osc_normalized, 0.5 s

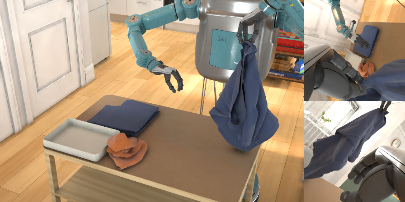R 448 -150 1041, 20 54 -82, 27 77 58, 27, tips 15 26 124, 21 67 125, 4 68 125. L 516 153 1325, 37 0 -93, 31 94 13, 1, tips 16 -36 126, 22 -52 126, 4 -51 126. Base. Camera 1934 425 1829, -80 -38 -47, -43 90 0

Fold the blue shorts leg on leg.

[0.001, 0.001, 0.003, 0.000, 0.000, 0.000, 0.44, 0.000, 0.000, 0.000, 0.000, 0.000, 0.000, 0.000, 0.000, 0.000, 0.002, 0.000, 0.268, 0.000, 0.000, 0.000, 1.00, 0.000, 0.000, 0.000, 0.000, 0.000, 0.000, 0.000, 0.000, 0.000, 0.000, 0.000, 0.000]
